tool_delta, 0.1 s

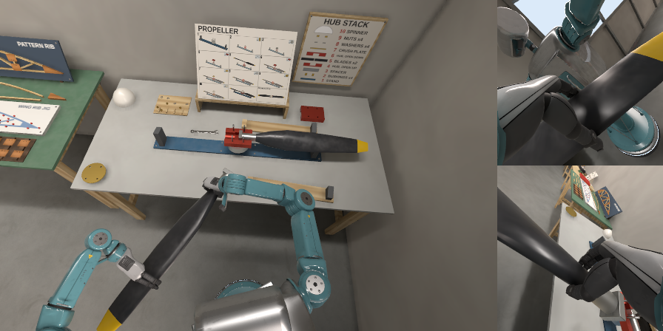R -108 952 376, 0 100 0, -83 0 55, 42, tips 15 21 124, 21 79 125, 4 76 125. L -328 954 46, 26 95 -17, -80 31 51, 96, tips 15 11 123, 22 -102 125, 4 -98 126. Base. Camera 1199, 4 88 47, 100 -4 0

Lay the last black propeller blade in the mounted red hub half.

R500500498501500500485t503534489i499475495m500485496 L500500498499500499485t505458502i498526504m499514500 B529534467
